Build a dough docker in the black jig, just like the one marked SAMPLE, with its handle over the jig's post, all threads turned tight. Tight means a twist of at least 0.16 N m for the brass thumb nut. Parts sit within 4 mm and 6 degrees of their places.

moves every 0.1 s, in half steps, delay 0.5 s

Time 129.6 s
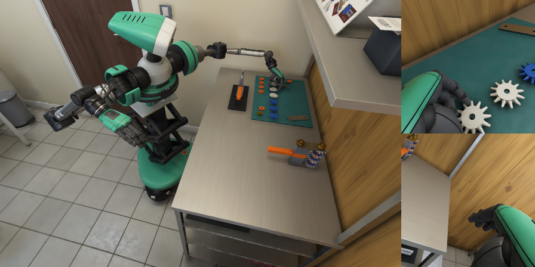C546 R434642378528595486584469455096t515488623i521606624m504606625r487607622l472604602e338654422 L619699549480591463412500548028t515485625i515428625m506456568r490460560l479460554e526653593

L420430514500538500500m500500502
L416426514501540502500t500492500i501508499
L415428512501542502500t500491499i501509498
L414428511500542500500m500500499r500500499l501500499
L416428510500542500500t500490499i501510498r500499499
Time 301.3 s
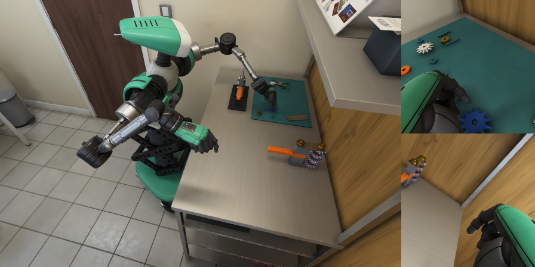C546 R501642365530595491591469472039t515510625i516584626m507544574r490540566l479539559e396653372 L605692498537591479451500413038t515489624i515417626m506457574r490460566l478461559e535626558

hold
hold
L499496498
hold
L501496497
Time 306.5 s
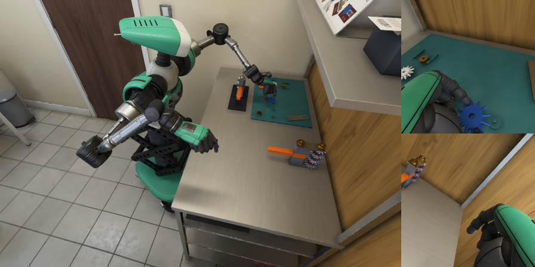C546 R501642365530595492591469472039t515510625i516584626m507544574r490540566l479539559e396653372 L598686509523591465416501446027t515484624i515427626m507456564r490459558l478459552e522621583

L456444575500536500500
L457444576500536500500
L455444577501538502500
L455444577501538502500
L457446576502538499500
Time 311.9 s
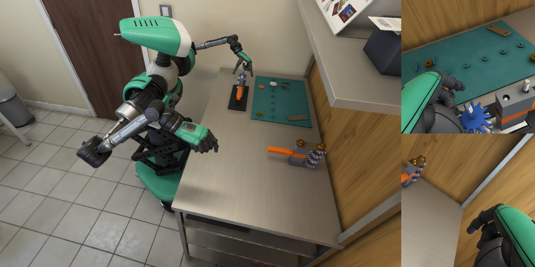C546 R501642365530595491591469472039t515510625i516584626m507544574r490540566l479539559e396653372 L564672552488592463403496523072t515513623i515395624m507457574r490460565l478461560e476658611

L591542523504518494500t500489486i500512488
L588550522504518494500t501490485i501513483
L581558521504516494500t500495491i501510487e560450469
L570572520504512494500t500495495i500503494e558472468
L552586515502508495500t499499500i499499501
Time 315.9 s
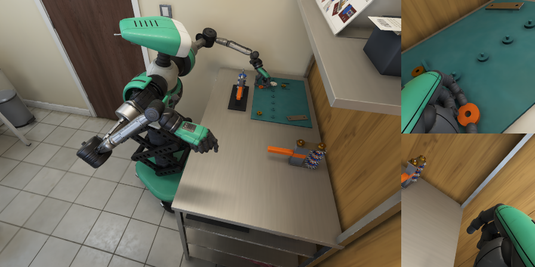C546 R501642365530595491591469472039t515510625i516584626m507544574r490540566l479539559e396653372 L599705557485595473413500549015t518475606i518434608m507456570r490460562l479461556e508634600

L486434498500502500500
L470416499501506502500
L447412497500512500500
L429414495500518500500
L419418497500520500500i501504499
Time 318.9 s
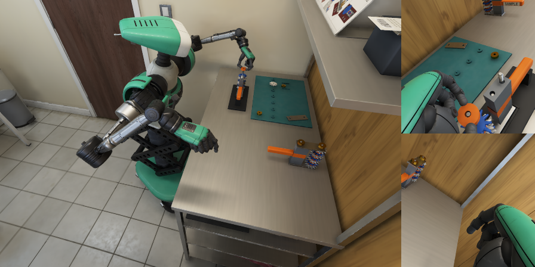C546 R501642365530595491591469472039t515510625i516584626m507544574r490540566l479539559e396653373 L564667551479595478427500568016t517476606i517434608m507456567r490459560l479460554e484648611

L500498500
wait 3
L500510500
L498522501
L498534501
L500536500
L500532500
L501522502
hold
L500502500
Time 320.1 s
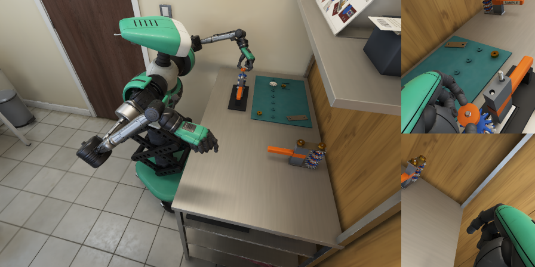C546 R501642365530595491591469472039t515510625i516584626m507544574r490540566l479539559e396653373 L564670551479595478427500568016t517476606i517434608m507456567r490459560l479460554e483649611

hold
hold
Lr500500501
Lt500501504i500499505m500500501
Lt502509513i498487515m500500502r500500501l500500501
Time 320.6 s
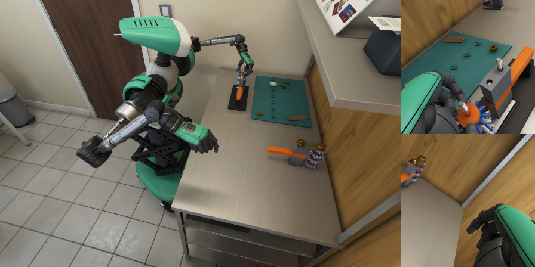C546 R501642365530595491591469472039t515510625i516584626m507544574r490540566l479539559e396653373 L564676551479595478427500569016t517476606i517434608m507456567r490459560l479460554e482651611

Lt498523517i496470516m500500504r500500502l500500502
Lt495530512i498465509m500500505r500502503l500500503
Lt499525504m500500505r500502504
Li502491498r500501503l500500502
Lt501505499i501498499
Lt500503499r500499501
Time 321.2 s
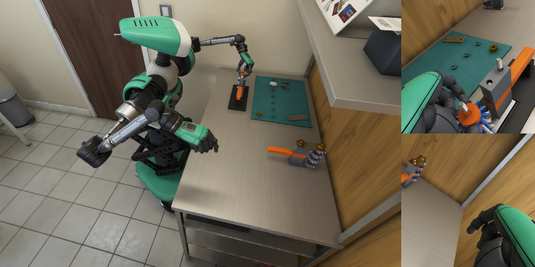C546 R501642365530595491591469472039t515510625i516584626m507544574r490540566l479539559e396653373 L564675551479595478427500569033t518486619i515419623m507456570r490459561l478460555e482651611

Lt499502500l500501501
hold
hold
Ll501500501
hold
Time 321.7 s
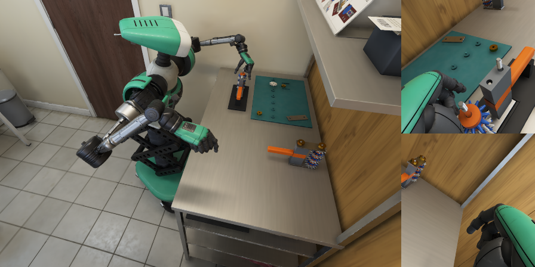C546 R501642365530595491591469472039t515510625i516584626m507544574r490540566l479539559e396653373 L564676551479595478427500569069t515512623i515399625m507456575r490460566l478461559e482651611

Ll501500500
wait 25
L500482500
L504462503500498500500t500493501i500502500
L521444507498492501500t500487501i500507500
L543446515496484502500t500485501i500510500
L568474521497474504500t500493500
L586512527495466504500t500495500i500502499
L594536530495464503500t500497500i500501500
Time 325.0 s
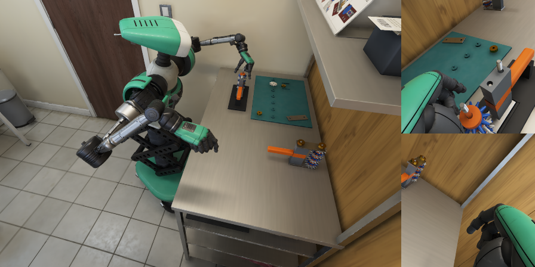C546 R501642365530595491591469472039t515510625i516584626m507544574r490540566l479539559e396653373 L564672551479595478427500568067t515510623i515400626m507456575r490460566l479461560e483650611

L594542530495464503500t500492500i500505500m500500498r500500499l500500499
L593544531495464503500t500498500i500502500m499500500r500501500l500500501
L593544531495462503500t500501500r500500501l500500501e543468479
L594544530496462500500m500500501r500500501e550472474
L594546530496462500500e553476468
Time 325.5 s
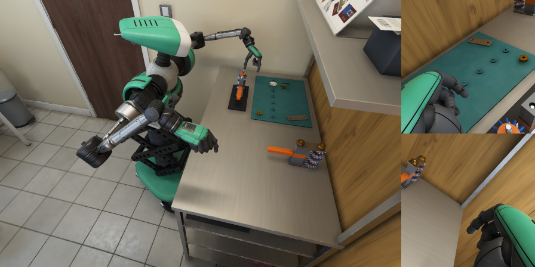C546 R501642365530595491591469472039t515510625i516584626m507544574r490540566l479539559e396653373 L582669557483594470413500549047t515496624i515410625m507456575r490460566l479461560e491640609

L592542529496464500500l500500499e555480462
L583540529496466500500
L567532523496472500500
L548524517497480499500
L524514508
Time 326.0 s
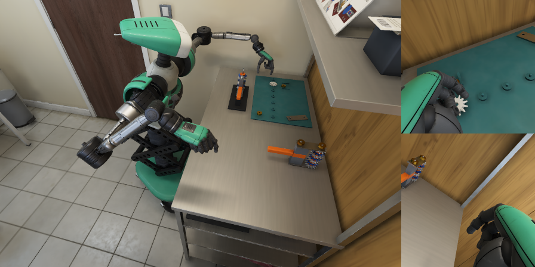C546 R501641365530595491591469472039t515510625i516584626m507544574r490540566l479539559e396653372 L607679565492592461402499519045t515494624i515412625m506456574r490460566l479461560e503631602

L508504503501496497500
hold
hold
L500518491500498500500
L501536484
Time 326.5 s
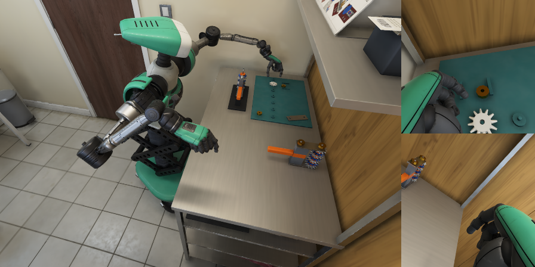C546 R501642365530595491591469472039t515510625i516584626m507544574r490540566l479539559e396653372 L622687569500591458400499499045t515495624i515412625m506456574r490460566l478461559e514630594

L500546482500498500500
L502544486500498500500
L500538491
L501530497
L500518500
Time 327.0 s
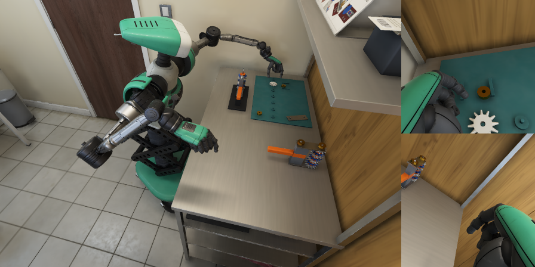C546 R501642365530595491591469472039t515510625i516584626m507544574r490540566l479539559e396653372 L622690568501591458400500498045t515495624i515412625m506456574r490460566l478461559e515631594

hold
hold
Lt500497500i500503500
Lt500495500i500505500
Li500505500
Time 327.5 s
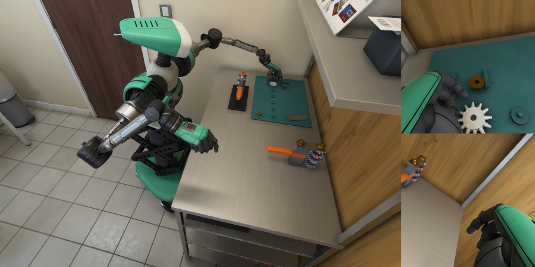C546 R501642365530595491591469472039t515510625i516584626m507544574r490540566l479539559e396653372 L622699566501591458400500497045t515495624i515412625m506456574r490460566l478461559e516633592

Lt500496500i500505500
Lt500496500i500505500
Lt500496500i500505500
Lt500497500i500505500
Lt500496500i500505500
Lt500496500i500505500
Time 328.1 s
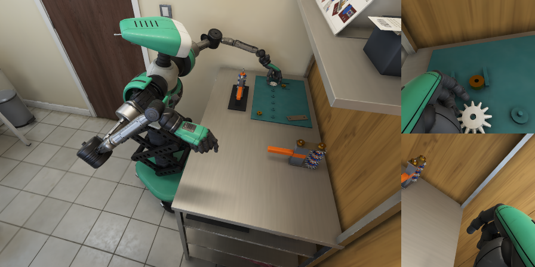C546 R501642365530595491591469472039t515510625i516584626m507544574r490540566l479539559e396653372 L622699566501591458400500497038t515490624i515418625m506456574r490460566l478461559e516633592

Lt500501500i500505500
Lt500497500i500503500m500500499r500500499
Lt500492499i500507499m500500497r500500497l501500498
hold
Lt500490499i500509498m500500497r500500497l501500497
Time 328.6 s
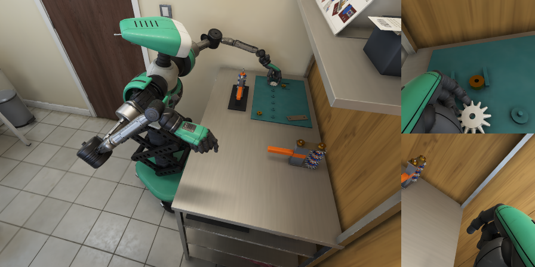C546 R501642365530595491591469472039t515510625i516584626m507544574r490540566l479539559e396653372 L622699566501591458400500497030t515486624i515425626m506456574r490460566l478461559e516633592

Li501508499m500500497r500500497
Li501508499m500500497r500500497l501500498
Lm500500497r500500497l500500498
hold
L500496500t500490499i501508499m500500497r500499497l500500498
L500492500
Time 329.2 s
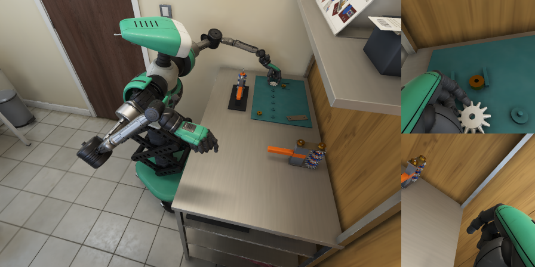C546 R501642365530595491591469472039t515510625i516584626m507544574r490540566l479539559e396653372 L622699566501591458400500497028t515484624i515427625m506456570r490460562l479461556e516633592

Lm500500497l500499498
hold
Li501509498m500499498r499499499l500499499
hold
hold
L498502501r500498499l500499499
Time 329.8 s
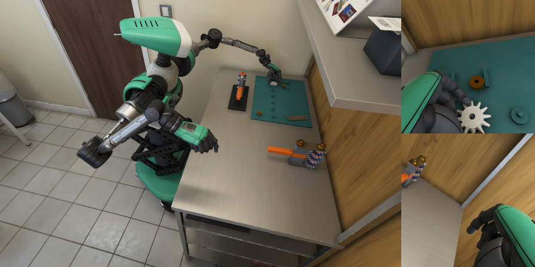C546 R501642365530595491591469472039t515510625i516584626m507544574r490540566l479539559e396653372 L623698566501591458400500497027t515484624i515427626m506456566r490459558l479461553e516633593

L498504501r500499499l500499500
L500504500t500494499i500504499m500501503r500500501l500500501
Lt500499500i500497500m500500506r500503504l500501503
Lt500504500i500492500m500502508r500501505l501502506
Lt500504500i500492500m500501508r500501504
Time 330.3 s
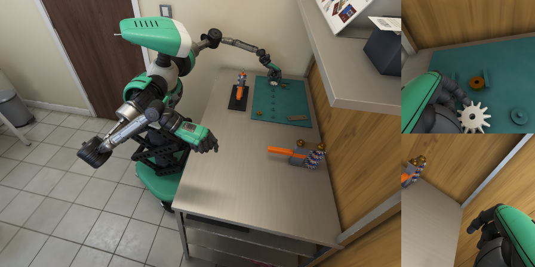C546 R501642365530595491591469472039t515510625i516584626m507544574r490540566l479539559e396653372 L623698566501591458400500497028t515484624i515427625m506455563r490459557l478459552e516633593

Lt500504500i500492500l500500503
Li500497500r500500502l500500502
Lr500500502
Li500501500r500500502
L500502500r500500502l501500501
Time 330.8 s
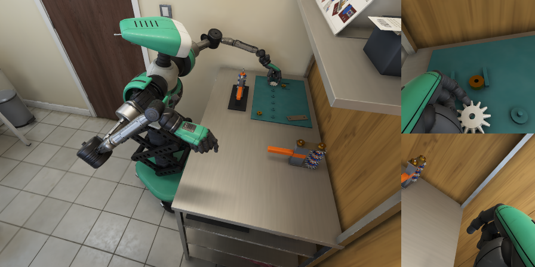C546 R501642365530595491591469472039t515510625i516584626m507544574r490540566l479539559e396653372 L622699566501591458400500497031t515486624i515422625m506457570r490459561l478461556e516633592

L500504500500502500500t500499500r500500502
hold
hold
hold
hold
Lt500498500i500503500
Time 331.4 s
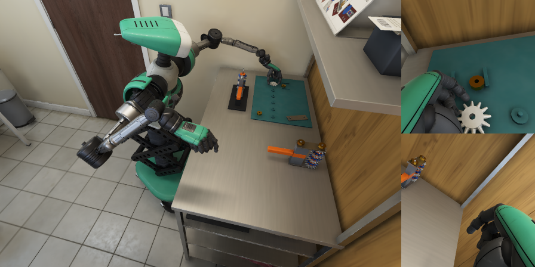C546 R501642365530595491591469472039t515510625i516584626m507544574r490540566l479539559e396653372 L622699566501591458400500497037t515489624i515418625m506457574r490460565l479461559e516634592

Lt500496500i500505500
Lt500496500i500505500
Lt500501500i500505500
Lt500501500i500505500
Li500505500
Lt500497500i500501500
Lt500492499i500504499m500500498r500500498l500500499
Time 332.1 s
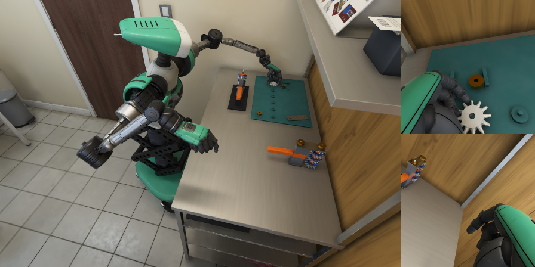C546 R501642365530595491591469472039t515510625i516584626m507544574r490540566l479539559e396653372 L622700566501591458400500498032t515486625i515422625m506457574r490460566l479461559e516634592

Lt501490499i501505499m500500497r500500497l500500497
Lt501491499i501508499m500500497
Lt500492499m500500497r500500497l501500497
Lt500492499m500500497r500500497
Li500508499m500500497l501499498
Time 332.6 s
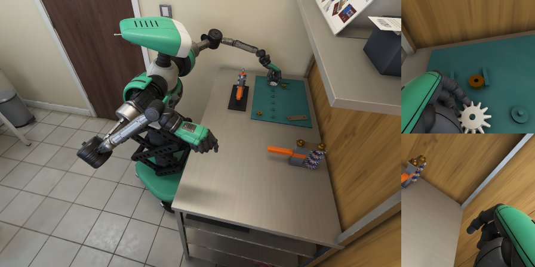C546 R501642365530595491591469472039t515510625i516584626m507544574r490540566l479539559e396653372 L623700566501591458400500498030t515486624i515426625m506457574r490460566l479461559e516634592

L500498500m500500497r500500497l500500498
L498488501
L491474500t500491499m500500497r500499497l500500498
L473456500
L455444495
L439434494m500499498r500499499l500499499
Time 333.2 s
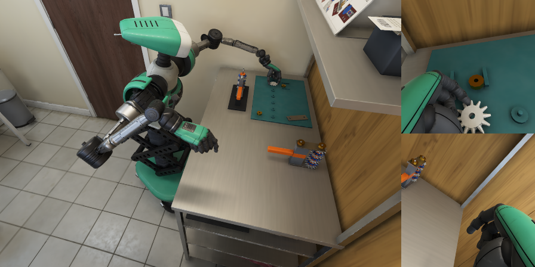C546 R501642365530595491591469472039t515510625i516584626m507544574r490540566l479539559e396653372 L622700566501591458400500498028t515485624i515427625m506457568r490460561l479460555e516634592

L428426493500498500500
L420426492499492503500
L418428491499488503500
L413434491501480502500
L410436493501474502500e439580521
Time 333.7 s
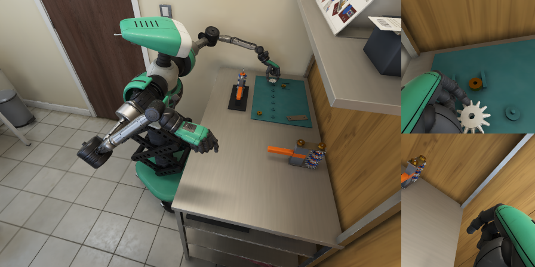C546 R501642365530595491591469472039t515510625i516584626m507544574r490540566l479539559e396653372 L616690565502591458400500497027t515484624i515427625m506457565r490459558l479460553e507630600

L408440493501468502500e447570510
L405442497502466504500e457558503
L406440494501466502500e469544500
L406446494499466503500
L407462492500470504500
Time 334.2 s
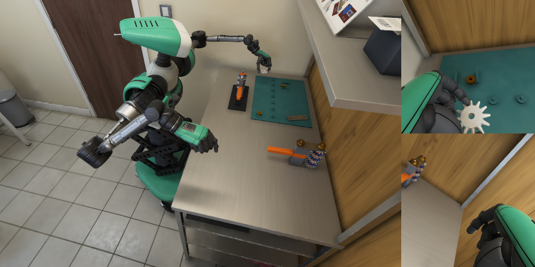C546 R501642365530595491591469472039t515510625i516584626m507544574r490540566l479539559e396653372 L596672563507591458401501485028t515484624i515427625m506456563r490458557l478459552e488647610

L412476492502474504500
L431502496502484504500
L454520498
L478520500
hold
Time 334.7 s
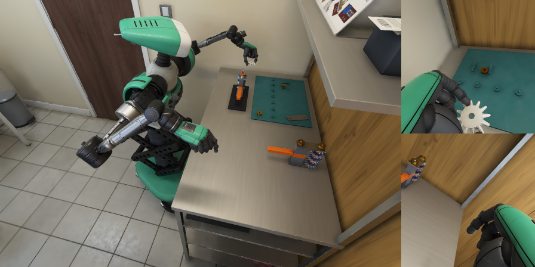C546 R501642365530595491591469472039t515510625i516584626m507544574r490540566l479539559e396653372 L572656561520590461410501456028t515484624i515427625m506456563r490458557l478459552e479659610

hold
hold
L506502486503500501500
L515506471504500503500
L520508464504500503500
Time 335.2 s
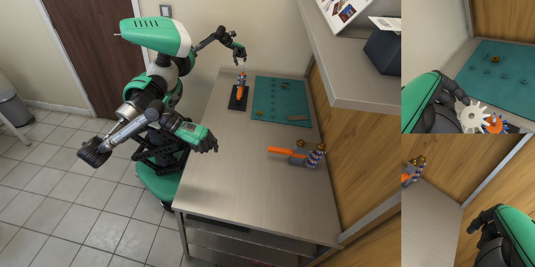C546 R501642365530595491591469472039t515510625i516584626m507544574r490540566l479539559e396653372 L559657560523591464415500447028t515484624i515427625m506456563r490458557l478459552e474666609

L519508466504500503500
L514508478503500501500
L506510490
L501510497
L499512498
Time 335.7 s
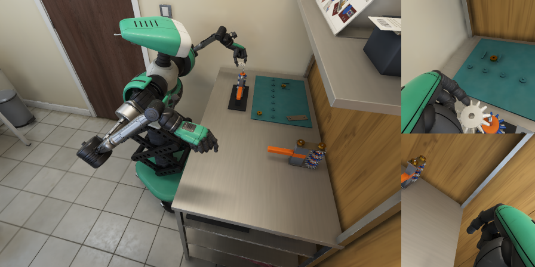C546 R501642365530595491591469472039t515510625i516584626m507544574r490540566l479539559e396653372 L561658556521592466415500447028t515484624i515427625m506456563r490458557l478459552e478660610

L500512500
L500512500
L498508501
hold
hold
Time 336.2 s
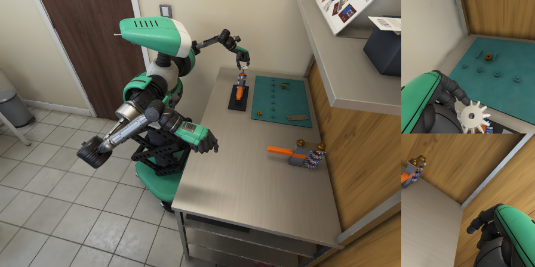C546 R501642365530595491591469472039t515510625i516584626m507544574r490540566l479539559e396653372 L564661552520592467415500447028t515484624i515427625m506456563r490458557l478459552e480658610

hold
L500514500
L501530502e483506502
L501536502e482508500
L500528500
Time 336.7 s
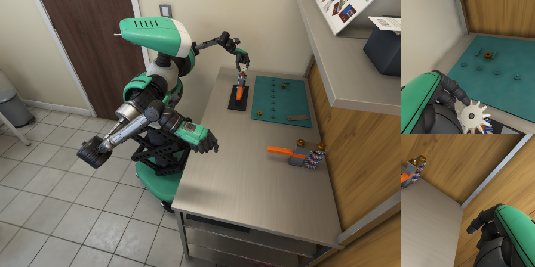C546 R501642365530595491591469472039t515510625i516584626m507544574r490540566l479539559e396653372 L563663552521592467415500447028t515484624i515427625m506456563r490458557l478459552e479659610

L500516500
hold
hold
hold
Lt500492500i501506500r499499499l500499500
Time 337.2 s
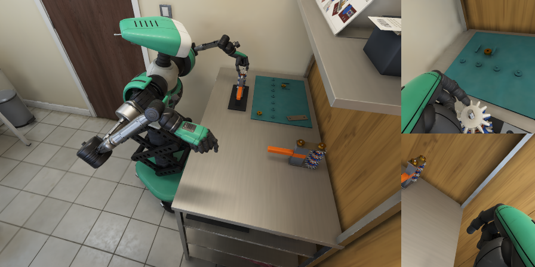C546 R501642365530595491591469472039t515510625i516584626m507544574r490540566l479539559e396653372 L564670552520592467415500447028t515484624i515427625m506456563r490458557l478459552e476661610

Lt500500501i500497501m500500502r499499500
Lt500508502i500484502m500501505r500501502l500500501
Lt500518501i500472499m500501509r500501504l501502503
Lt501521499m500500509r500501507l501503504
Lt501517497i501484496r500501506l500501503
Lt500512497l500500502
Lr500500502l500500502
